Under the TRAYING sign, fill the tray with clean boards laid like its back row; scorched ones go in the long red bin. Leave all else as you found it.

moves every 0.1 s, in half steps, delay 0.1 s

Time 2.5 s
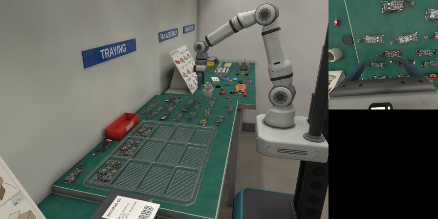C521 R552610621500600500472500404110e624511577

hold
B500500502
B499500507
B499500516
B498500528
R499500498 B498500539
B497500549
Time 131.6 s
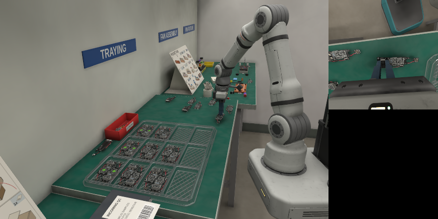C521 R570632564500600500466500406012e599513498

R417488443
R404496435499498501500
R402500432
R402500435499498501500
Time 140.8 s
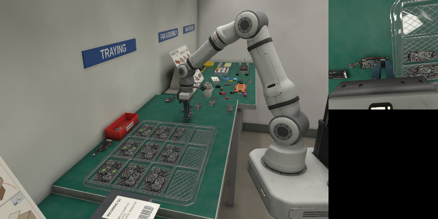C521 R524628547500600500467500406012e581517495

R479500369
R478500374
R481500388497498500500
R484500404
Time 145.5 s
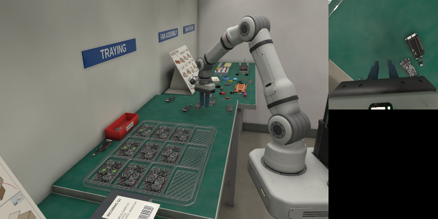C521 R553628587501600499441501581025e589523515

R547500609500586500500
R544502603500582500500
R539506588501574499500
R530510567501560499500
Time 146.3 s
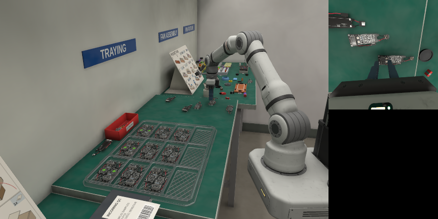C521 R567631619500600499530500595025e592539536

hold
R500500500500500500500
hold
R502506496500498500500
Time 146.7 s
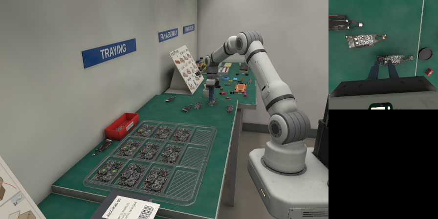C521 R567631620500600500532500595025e592539536

R502514496
R502518496500498500500
R500520497
R501520499
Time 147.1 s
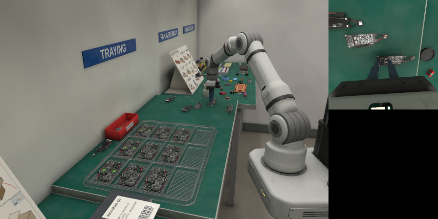C521 R568633619500600500531500595025e592539536

R500518500
R500510500
R500504500
hold
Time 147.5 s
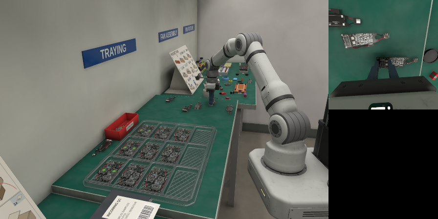C521 R568637619500600500530500595025e592540537

hold
R500500500500500500484
hold
hold
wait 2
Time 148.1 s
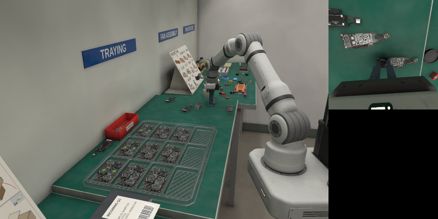C521 R568637619500600500530500595012e592540537

hold
R500488500500500500497
R500468500500500500497
R495456486500492500497
R487460458500478500505
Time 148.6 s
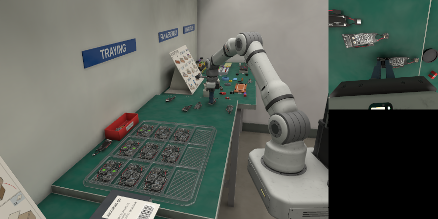C521 R568634619500600500530500595012e592539537

R476474425500462500500
R467486398500450500500
R463496380500442500500
R461498373500440500500
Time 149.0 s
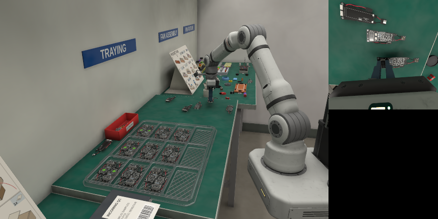C521 R563628606500600500508500600012e592530526

R461500373499440501500
R461500373497442500500
R460500375497442500500
R459498373497442500500
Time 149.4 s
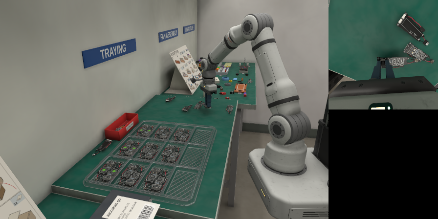C521 R556628581500600501466500594012e591520510

R460500375499442501500
R461500373499442501500
R461500373499440501500
R460498375500440500500
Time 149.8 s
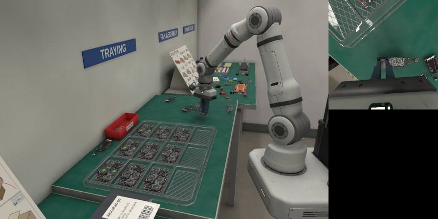C521 R548628555500600500432500573012e591513495

R460500375499442499500
R460500375497442500500
R460500375497442500500
R460498375499442501500
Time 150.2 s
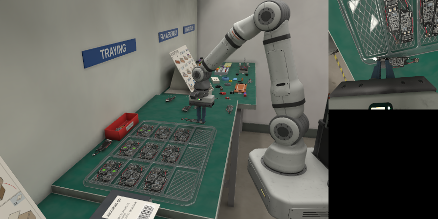C521 R539629526501600500406501534012e594509480

R457498374499442501500
R457498374499440501500
R457500374497440500500
R459500373497442500500
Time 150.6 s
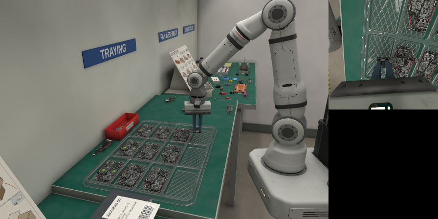C521 R532628504500600501400500499012e595508474

R460500375497442500500
R457498374499442501500
R457498374499442501500
R456500373497442500500
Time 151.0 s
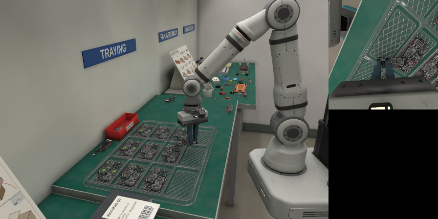C521 R523628475500600501411501454012e592509467

R457500374497440500500
R458500379497440500500
R462500389499442501500
R467500403499442501500
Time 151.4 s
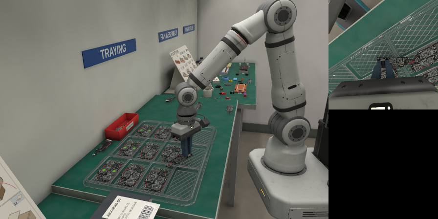C521 R515628451500600501437501422012e585511461

R473502425497446500500
R480504445497458500500
R486504467500472500500
hold
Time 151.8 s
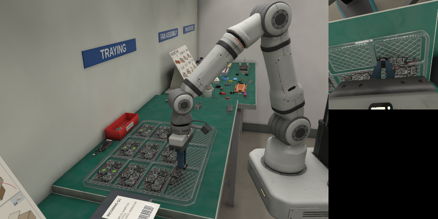C521 R511629438500600500465500406012e581512457

R497500497
hold
hold
R500508503
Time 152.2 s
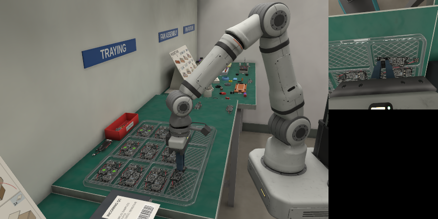C521 R510629436500600500470500405012e580513456

R500516506500502500500
R500522506
R500524503
R500524500
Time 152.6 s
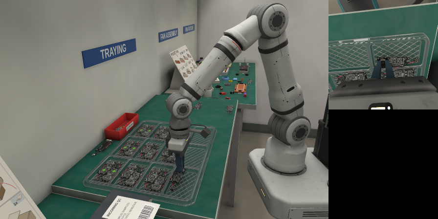C521 R510633436500600500469500405012e578513456

R500520500
R500512500
hold
hold
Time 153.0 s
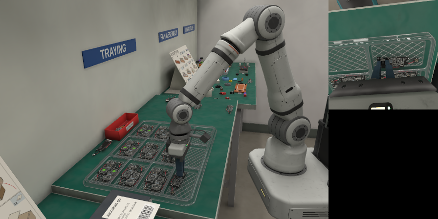C521 R510636436500600500469501405012e576514455

hold
R500500500500500500513
hold
hold
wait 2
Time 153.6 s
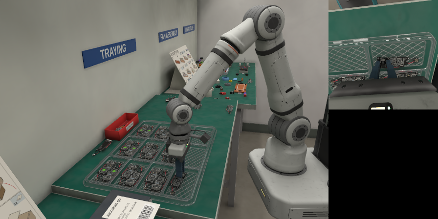C521 R510636436500600500469500405025e576514455

hold
R500490500
R501472501
R505462517499500501500
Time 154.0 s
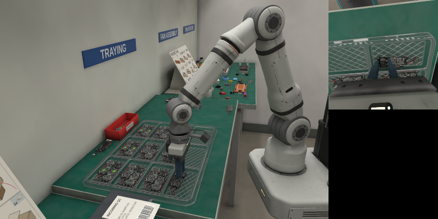C521 R510635436500600500469501405025e576514455

R510462547
R516474580
R521486605
R526496622
